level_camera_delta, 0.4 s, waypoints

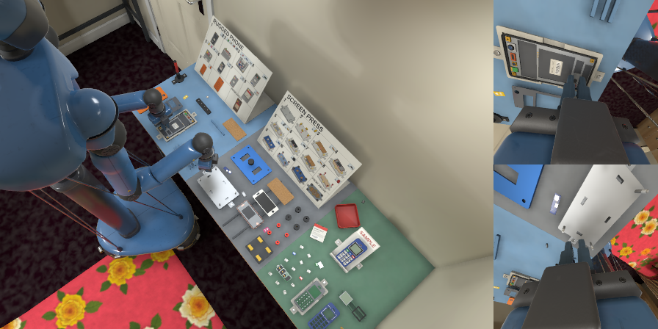R -159 1314 560, 0 100 -1, -13 -1 -99, 13. L -379 1369 794, 0 100 -1, -74 0 -67, 9. Base. Camera 1407, 0 92 40, 100 0 0

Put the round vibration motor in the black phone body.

R500500500 L500504499500507500499 B500500500
